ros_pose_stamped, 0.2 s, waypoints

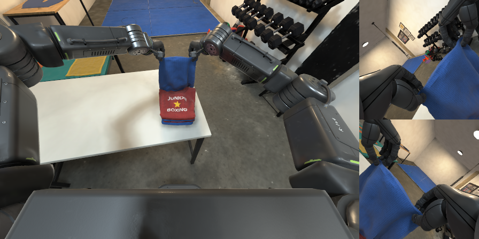R 692 -63 295, 29 11 -95, 89 35 31, 5, tips 13 33 103, 18 50 105, 4 50 105, -11 45 102, -23 47 92. L 689 88 297, 29 -9 -95, -90 31 -31, 2, tips 14 -35 102, 17 -49 104, 3 -50 104, -11 -46 102, -23 -48 92. Base. Head 0 57. Camera 126 0 622, 55 0 -84, 0 -100 0
right_pose: {position: {x: 0.6920, y: -0.0632, z: 0.2951}, orientation: {x: 0.557, y: 0.815, z: 0.128, w: 0.089}}
right_gripper: {position: 0.0048}
right_thumb: {thumb_x: 0.0126, thumb_y: 0.0327, thumb_z: 0.1029}
right_index: {index_x: 0.0179, index_y: 0.0504, index_z: 0.1051}
right_middle: {middle_x: 0.0039, middle_y: 0.0499, middle_z: 0.1053}
right_ring: {ring_x: -0.0108, ring_y: 0.0452, ring_z: 0.1025}
right_little: {little_x: -0.0233, little_y: 0.0469, little_z: 0.0920}
left_pose: {position: {x: 0.6888, y: 0.0875, z: 0.2966}, orientation: {x: -0.576, y: 0.803, z: -0.126, w: 0.093}}
left_gripper: {position: 0.0021}
left_thumb: {thumb_x: 0.0136, thumb_y: -0.0350, thumb_z: 0.1020}
left_index: {index_x: 0.0171, index_y: -0.0493, index_z: 0.1045}
left_middle: {middle_x: 0.0033, middle_y: -0.0499, middle_z: 0.1043}
left_ring: {ring_x: -0.0109, ring_y: -0.0460, ring_z: 0.1023}
left_little: {little_x: -0.0229, little_y: -0.0483, little_z: 0.0921}
base: {forward: 0.0000, left: 0.0000, turn_left: 0.000}
head: {pan: -0.001, tilt: 0.990}

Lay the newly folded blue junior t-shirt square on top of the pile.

right_pose: {position: {x: 0.6689, y: -0.0644, z: 0.2850}, orientation: {x: 0.556, y: 0.813, z: 0.141, w: 0.100}}
right_gripper: {position: 0.0000}
right_thumb: {thumb_x: 0.0136, thumb_y: 0.0397, thumb_z: 0.1006}
right_index: {index_x: 0.0173, index_y: 0.0446, index_z: 0.1030}
right_middle: {middle_x: 0.0039, middle_y: 0.0474, middle_z: 0.1043}
right_ring: {ring_x: -0.0106, ring_y: 0.0454, ring_z: 0.1021}
right_little: {little_x: -0.0232, little_y: 0.0469, little_z: 0.0920}
left_pose: {position: {x: 0.6655, y: 0.0869, z: 0.2861}, orientation: {x: -0.574, y: 0.800, z: -0.141, w: 0.100}}
left_gripper: {position: 0.0000}
left_thumb: {thumb_x: 0.0133, thumb_y: -0.0389, thumb_z: 0.1009}
left_index: {index_x: 0.0170, index_y: -0.0454, index_z: 0.1030}
left_middle: {middle_x: 0.0033, middle_y: -0.0486, middle_z: 0.1037}
left_ring: {ring_x: -0.0109, ring_y: -0.0464, ring_z: 0.1023}
left_little: {little_x: -0.0226, little_y: -0.0491, little_z: 0.0922}
base: {forward: -0.0001, left: 0.0000, turn_left: 0.000}
